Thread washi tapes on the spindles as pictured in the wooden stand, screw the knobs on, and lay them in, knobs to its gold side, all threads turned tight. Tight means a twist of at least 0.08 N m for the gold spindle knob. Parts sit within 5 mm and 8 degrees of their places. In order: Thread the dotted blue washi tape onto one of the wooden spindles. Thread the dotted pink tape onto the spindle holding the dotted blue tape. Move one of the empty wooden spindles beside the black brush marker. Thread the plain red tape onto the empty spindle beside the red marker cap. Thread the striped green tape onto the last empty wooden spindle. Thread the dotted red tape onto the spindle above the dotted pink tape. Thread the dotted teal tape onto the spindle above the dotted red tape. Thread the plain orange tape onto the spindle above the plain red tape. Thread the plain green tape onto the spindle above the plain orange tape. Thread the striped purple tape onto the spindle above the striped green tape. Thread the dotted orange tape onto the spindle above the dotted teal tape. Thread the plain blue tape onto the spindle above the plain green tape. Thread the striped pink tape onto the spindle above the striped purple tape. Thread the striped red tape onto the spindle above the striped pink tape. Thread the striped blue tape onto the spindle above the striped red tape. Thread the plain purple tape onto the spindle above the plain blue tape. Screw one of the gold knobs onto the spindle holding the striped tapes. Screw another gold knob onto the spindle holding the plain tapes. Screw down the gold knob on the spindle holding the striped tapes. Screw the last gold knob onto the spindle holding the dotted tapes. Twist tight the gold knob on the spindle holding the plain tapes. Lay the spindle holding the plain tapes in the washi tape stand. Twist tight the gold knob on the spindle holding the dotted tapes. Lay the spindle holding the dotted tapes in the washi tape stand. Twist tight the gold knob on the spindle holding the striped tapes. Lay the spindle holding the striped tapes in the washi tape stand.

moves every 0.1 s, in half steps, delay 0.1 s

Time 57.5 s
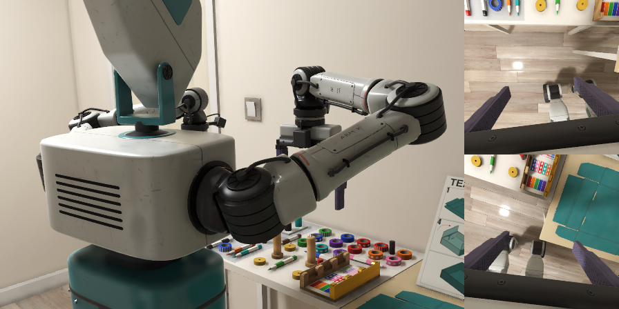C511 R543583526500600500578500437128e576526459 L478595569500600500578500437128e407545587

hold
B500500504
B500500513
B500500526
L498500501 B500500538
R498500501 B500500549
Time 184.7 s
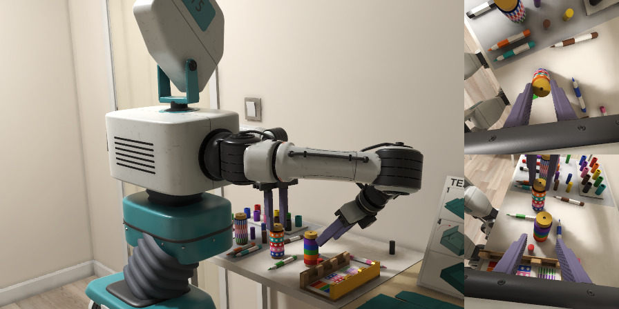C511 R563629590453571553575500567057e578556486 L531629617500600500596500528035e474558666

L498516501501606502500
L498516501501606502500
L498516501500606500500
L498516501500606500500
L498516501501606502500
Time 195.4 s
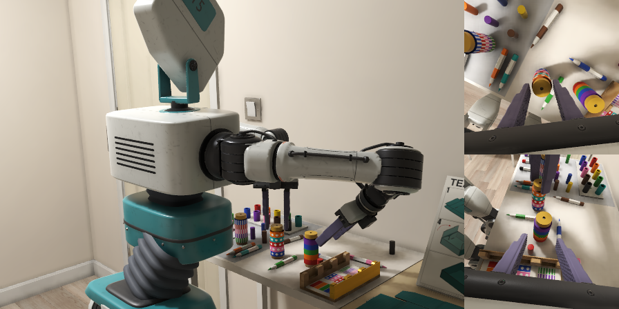C511 R563629590453571553575500567057e578556486 L531629617500600500600500502046e475556666

L500500500500396500500
L500500500500396500500
L500500500500398500500
L500500500500398500500
L500500500500396500500
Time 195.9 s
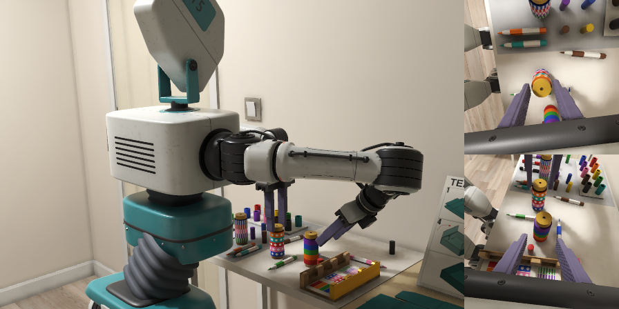C511 R563629590453571553575500567057e578556486 L531629617500600500552500585046e474557666

L500500500500396500500
L500500500500398500500
L500500500500398500500e500498500
L500500500500396500500
L500500500500396500500
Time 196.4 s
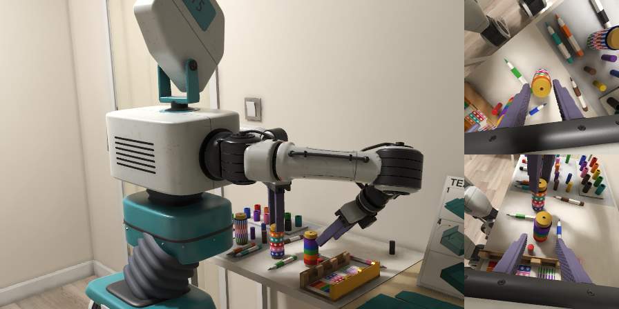C511 R563629590453571553575500567057e578556486 L531629617500600499457501590046e474557667

L500500500501396502500
L500500500501396502500
L500500500500396500500
L500500500500398500500
L500500500500398500500
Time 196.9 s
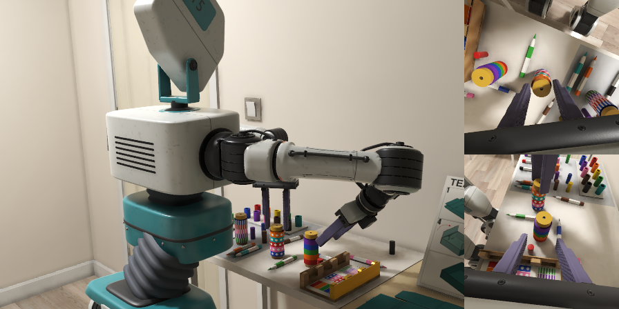C511 R563629590453571553575500567057e578556486 L531629617500600500402500522046e474558666

L499500498500404500500
L500500500500440500500e502496499
hold
L500500500500498500500
hold
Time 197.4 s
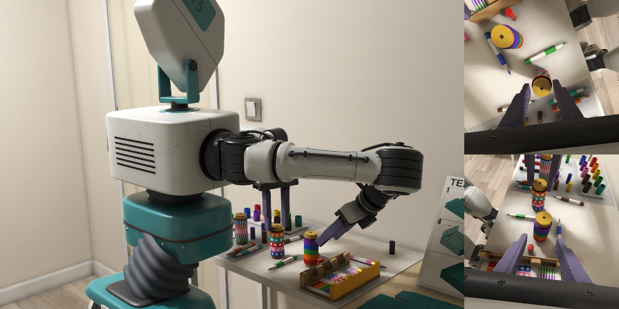C511 R563629590453571553575500567057e578556486 L531629617500600500409500458046e474558666

L500500500500500500479
hold
hold
hold
hold
hold
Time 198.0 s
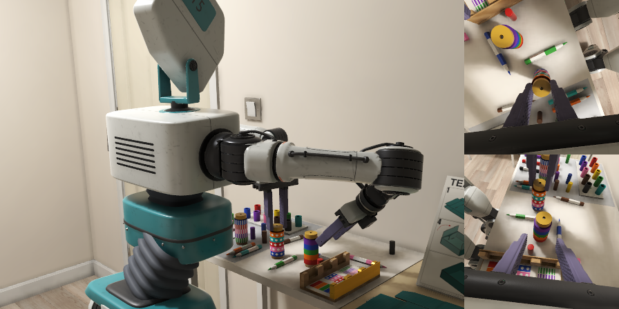C511 R563629590453571553575500567057e578556486 L531629617500600500409500458035e474558666

L500502500
L500508500
L500512500500508500500
L500514500500544500500
L500514500500584500500
L500514500500600500500
L500514500500604500500
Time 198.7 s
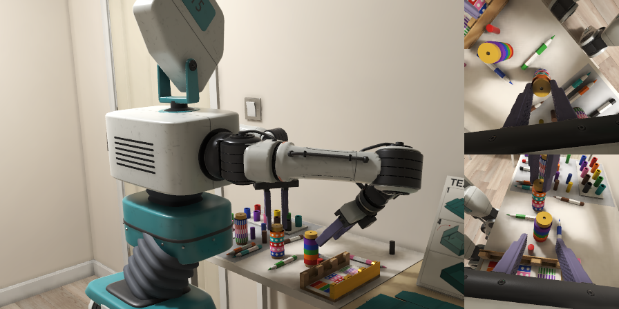C511 R563629590453571553575500567057e578556486 L531629617500600500400500499035e475558666

L500514500500606500500
L498514501500606500500
L498514501500604500500
L498514501500604500500
L498514501498606501500
